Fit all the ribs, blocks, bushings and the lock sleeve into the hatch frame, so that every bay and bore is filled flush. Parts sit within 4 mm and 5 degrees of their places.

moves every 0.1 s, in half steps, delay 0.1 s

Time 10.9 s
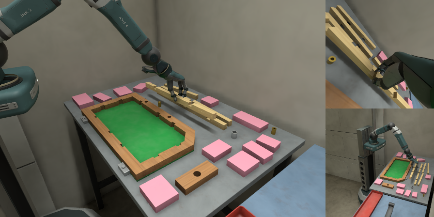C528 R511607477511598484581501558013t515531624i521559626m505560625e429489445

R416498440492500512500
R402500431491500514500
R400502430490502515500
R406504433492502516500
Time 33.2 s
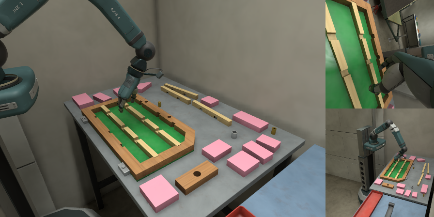C528 R459603457479589541448526418032t515515625i515581625m506544574e426482441

R558498568536432480500t500499500i500498500
R558502568534432479500t501508498i501490498m500500498
R558502570531430477500t500503500i500496500m499500500
R558502570527430475500m500500501
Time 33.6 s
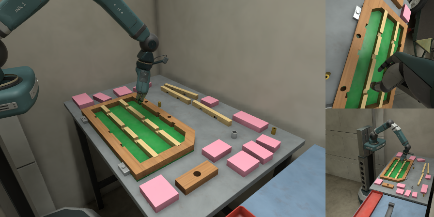C528 R471601473468580550499553415020t515522624i515570624m506544573e425482445

R559500570525430474500t500504500i500497500m500500501
R559500572521428475500t501515497i502486497m500500497
R556500573517428473500t500499500i500501500m500501500
R556500573516428472500t500496501m500500501
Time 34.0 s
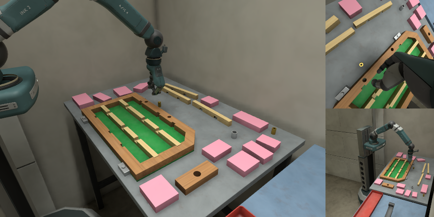C528 R483601488456579543551561439006t516531623i516562624m506543573e426486450

R555500575513428468500
R555500575509428467500
R552498576507430466500
R552498578504430464500
